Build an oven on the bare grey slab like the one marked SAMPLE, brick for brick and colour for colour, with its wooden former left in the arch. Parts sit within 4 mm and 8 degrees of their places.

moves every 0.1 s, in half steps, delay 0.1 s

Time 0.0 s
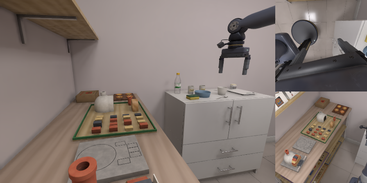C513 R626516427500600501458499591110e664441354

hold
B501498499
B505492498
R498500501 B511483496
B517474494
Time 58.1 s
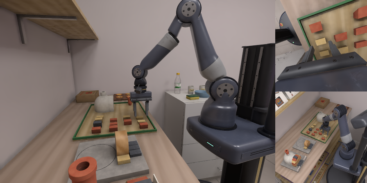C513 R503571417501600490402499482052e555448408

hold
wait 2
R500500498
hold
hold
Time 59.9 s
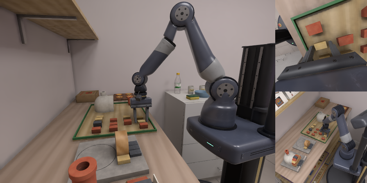C513 R503580417501600490401500483052e548452410

hold
R502500500500500500484
hold
hold
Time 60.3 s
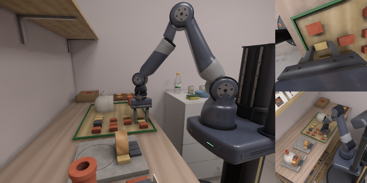C513 R503580417501600490401500483041e549452410

hold
R500500500500500500494
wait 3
R499482496
R493464487500498500500
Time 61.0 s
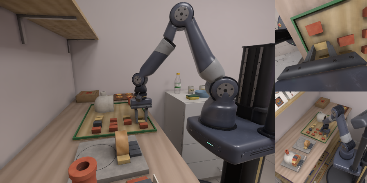C513 R503580416501600490401500483039e549452409

R481452461
R469452435500498500500
R462460420500496500500
R458470411
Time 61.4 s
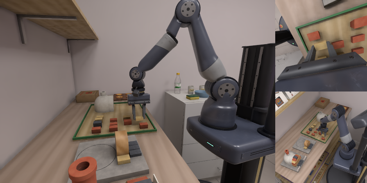C513 R498570406501600491402500481039e553449402

R457480409498498500500
R455486409498496500500
R455492408
R457500409500496500500
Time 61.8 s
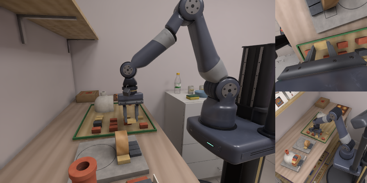C513 R488566386502600491402500479039e549451394

R463514414
R470526429498498502500
R481530453498498502500
R493526479
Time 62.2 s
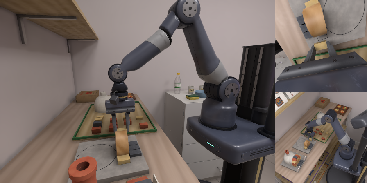C513 R480570368502600491403500477039e542457386

R501516494
R502504500
hold
hold
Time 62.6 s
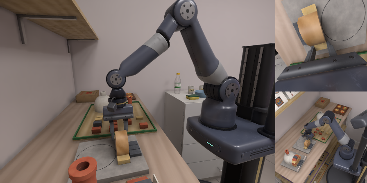C513 R480573367501600491403499477039e540458385

hold
hold
R503498503
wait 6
R502508500
R502516500
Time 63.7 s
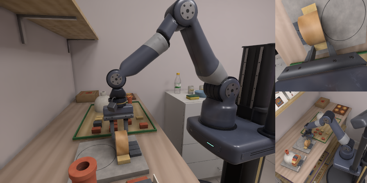C513 R480573367501600491403499477039e540458385

R502516500
R502512500
R502508500
R502506500
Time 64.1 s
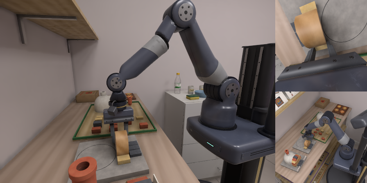C513 R480576367501600491403499477039e538459385

hold
hold
hold
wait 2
R502500502500500500513
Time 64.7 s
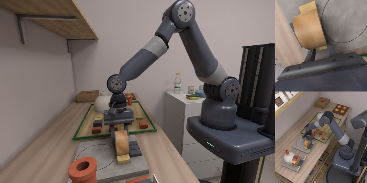C513 R480577366501600491403499477039e538460385

hold
hold
hold
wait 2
R497490513
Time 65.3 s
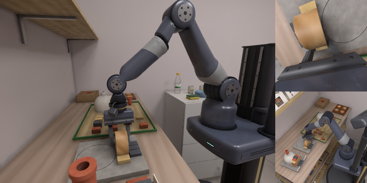C513 R480577366502600491403499477052e538460385

R492482526
R483480551502502500500
R478484575504504501500
R474488588506504501500
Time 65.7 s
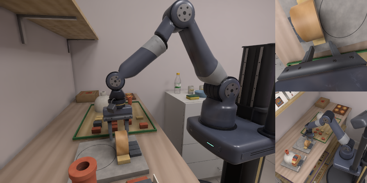C513 R477574375502600492403500478052e538459390

R471490590506504501500
R471492590506504501500
R473494590507504503500
R475496583507504503500
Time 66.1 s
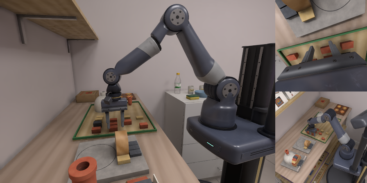C513 R471572394501600496402500481052e536460398

R478496575506504501500
R483496553504504501500
R489496535
R495498515
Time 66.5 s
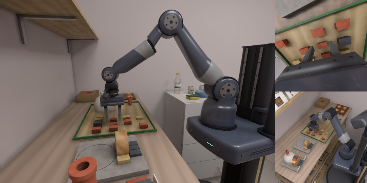C513 R467571408500600499401500483052e534462403

hold
R502498500
hold
hold
hold
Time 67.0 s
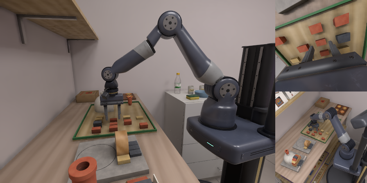C513 R466571410500600500401500483052e534462403

hold
R502498498
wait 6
R502512502
R502524502
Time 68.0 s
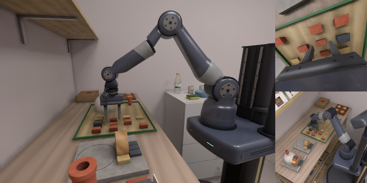C513 R466571409500600500401500483052e533463403

R502532502
R502534502
R502526502
R502516502
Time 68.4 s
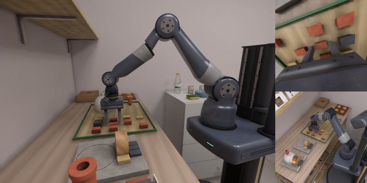C513 R466579410500600500401500483052e530466403

hold
hold
R500498500
hold
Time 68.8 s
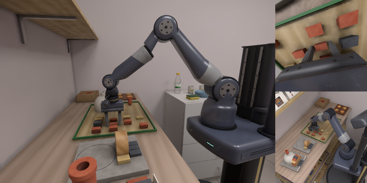C513 R466580410500600500401500483052e530466404

R502500500502498500484
hold
R502498500500500500500
hold
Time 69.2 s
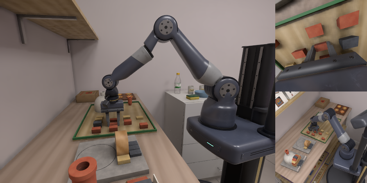C513 R466580410500600500401500483039e530466403

R502498502500500500494
hold
hold
R500498500
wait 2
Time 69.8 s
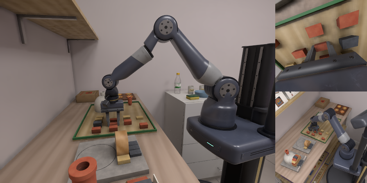C513 R466580410500600500402500483039e530466403

hold
R505480495
R507460484
R513442458
R522438432500498500500
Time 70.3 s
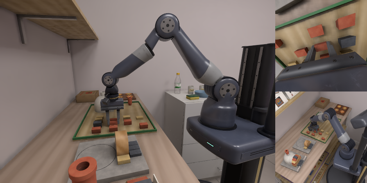C513 R467575407500600501401500483039e534462401

R528442414
R531452407500498500500
R530460403498496500500
R529464401
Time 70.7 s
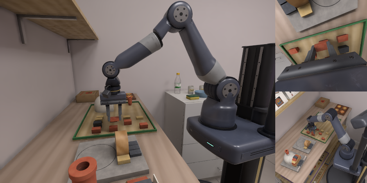C513 R473563388499600501402500481039e543455392

R531464401500498500500
R531464399500498500500
R531466401
R531472401498498500500
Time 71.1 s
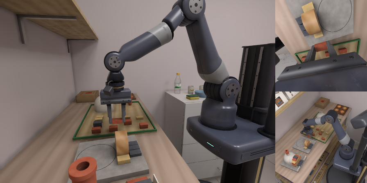C513 R479555365499600501402499479039e549452383

R531484399500496500500
R530506405
R523540427498498498500
R515566456498498500500
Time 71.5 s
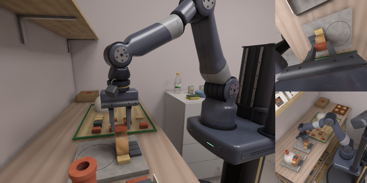C513 R486555344499600501403499477039e550454375

R507562484
R504544499
R501520504
hold
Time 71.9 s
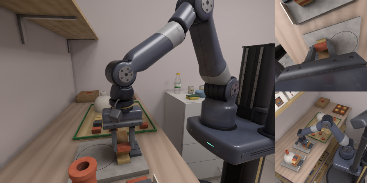C513 R487566340499600501403499477039e547457371

hold
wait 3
R501498504
hold
R501498504
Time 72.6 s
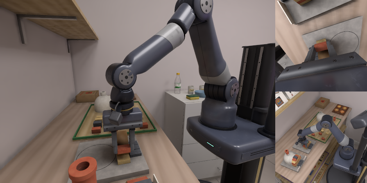C513 R487567340499600501403499477039e547457372

hold
R500498502
hold
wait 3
R500512502500498500500
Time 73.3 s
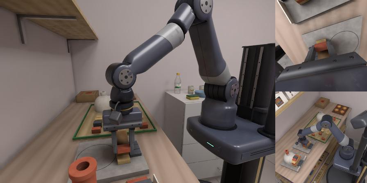C513 R487567341499600501403499477039e547457372

R499524504
R499528506
R499524506
R501516504
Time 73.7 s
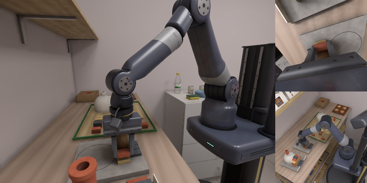C513 R486572341499600501403499476039e544459371

R501510504
R500504502
hold
hold
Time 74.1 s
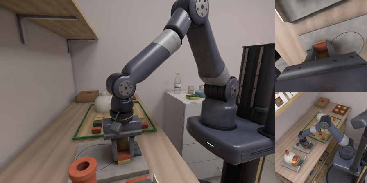C513 R486574341499600501403499476039e543460370

hold
hold
R500500502500500500513
hold
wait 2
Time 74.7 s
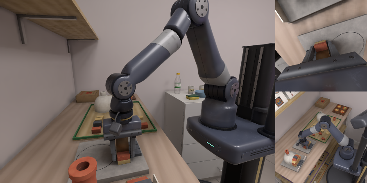C513 R486574341499600501403499476052e543460370

R502498502
hold
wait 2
R501480504
R499456506
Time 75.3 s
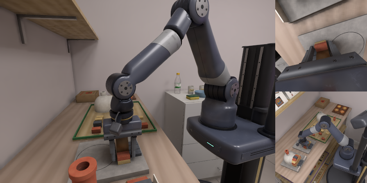C513 R486572341499600501403499476052e544459371

R496430519500502500500
R491418535
R485428561500502500500
R477450583
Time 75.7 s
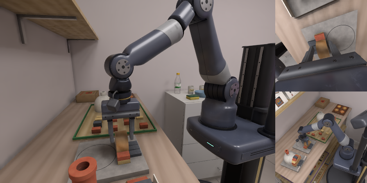C513 R484557349499600501403499477052e550453377

R475478598500502500500
R473500602
R473514600500502500500
R473522600500502500500
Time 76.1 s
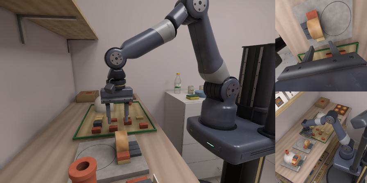C513 R478555371499600500402499478052e548452387

R474524604500504500500
R473524602
R473522600500502500500
R473522600500502500500
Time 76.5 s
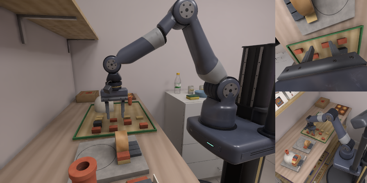C513 R472561393500600500402500481052e542455396

R475524600
R475524598500502500500
R476526593
R479528582502502502500
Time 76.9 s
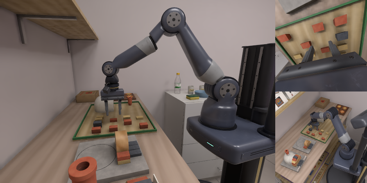C513 R466567415500600499402500482052e535461405

R486524558502502502500
R492520537
R496510517
R499502504
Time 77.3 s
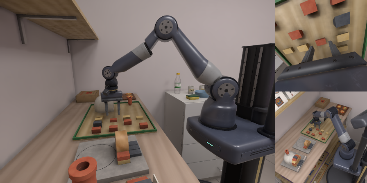C513 R464571424500600500402500483052e532465410

hold
hold
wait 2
R502498498
hold
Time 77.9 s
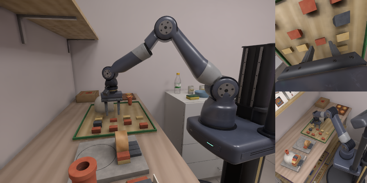C513 R464571424500600500402500483052e532465410

hold
hold
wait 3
R504512499
R504524499
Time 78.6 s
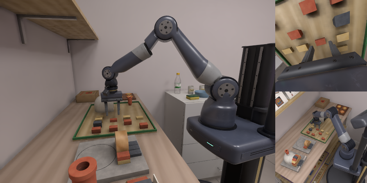C513 R464572424500600500402500483052e532465410

R502532500
R502534500
R502526500
R504516501
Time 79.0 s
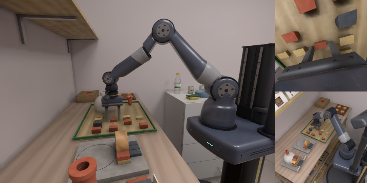C513 R464579424500600500402500483052e529468410

R502506502
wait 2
R502498500
R502498500500500500484
hold
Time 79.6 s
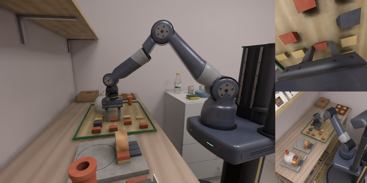C513 R464580424500600500402500483051e529468410

hold
hold
R502500500500500500494
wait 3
R503482493
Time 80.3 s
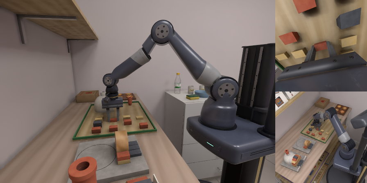C513 R464580424500600500402500483039e528469410

R506466482
R515456456
R523460429500498500500
R527468408500496500500
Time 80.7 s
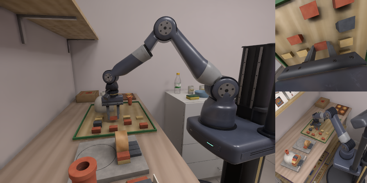C513 R466573417500600500402500482039e534463405

R530482403498496500500
R531490401498496500500
R530496403500496500500
R529498399
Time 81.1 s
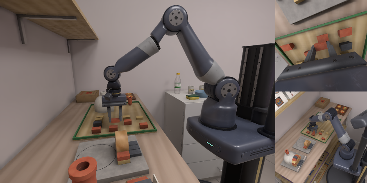C513 R472570395499600500402499479039e539458395

R529498401500498498500
R529496408498496500500
R525496419498496500500
R517498439
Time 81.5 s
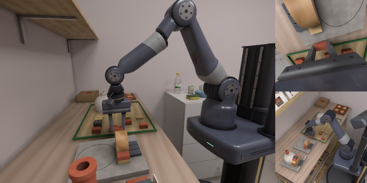C513 R478569374499600500403499477039e542456386

R512500461
R506498482
R503498497
hold
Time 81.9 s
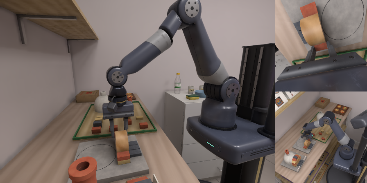C513 R480569366500600500403500477039e543456383

hold
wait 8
R501506504
R503514503
R502516502
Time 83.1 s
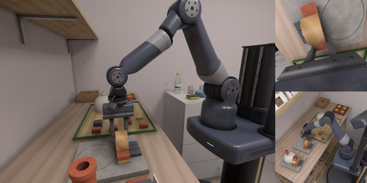C513 R480571367500600500403500476039e542457383

R502514500
R502510500
R502506500
R502502500
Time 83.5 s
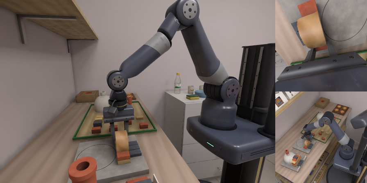C513 R480573366500600500403500477039e541458383

hold
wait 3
R502500502500500500513
hold
hold
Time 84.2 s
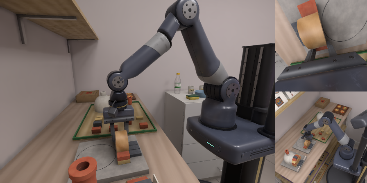C513 R480574366500600500403500476044e541458382

hold
hold
hold
R500480502
R502460510
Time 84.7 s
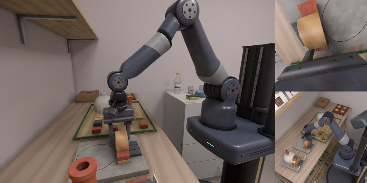C513 R480573366500600500403500476052e541457383

R511442530
R518436555500502500500
R526454578500504500500
R531480594
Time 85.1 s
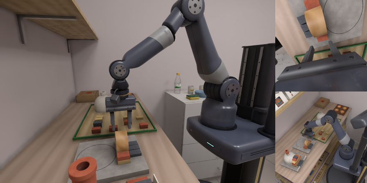C513 R483561375499600500403499477052e550451389

R534502599500502500500
R535516601500502500500
R532522599500504500500
R532524597
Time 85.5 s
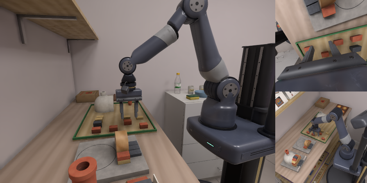C513 R490563396499600499402499479052e554448398

R532524599502502500500
R531522595502502500500
R531522594
R529520584500502500500
